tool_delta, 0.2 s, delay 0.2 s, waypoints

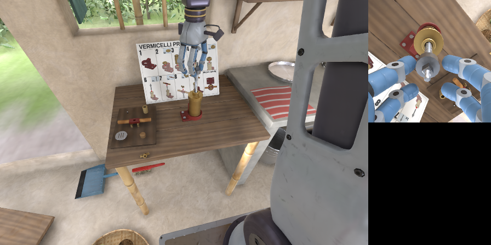R 30 276 530, 0 100 0, -52 0 -85, 29, tips 19 -22 147, 18 22 147, -18 22 147, -18 -22 147. Camera 568, 0 72 70, 100 0 0

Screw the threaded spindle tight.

R502509500500500436501t500499500i500500500m500500500r500501500
